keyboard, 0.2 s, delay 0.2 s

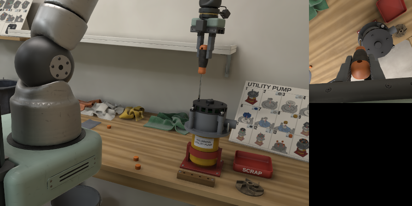R 178 55 931, 0 100 0, 66 0 -75, 31. Base. Camera 448, 2 25 97, 100 -7 0

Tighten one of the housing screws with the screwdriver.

> e26 x9
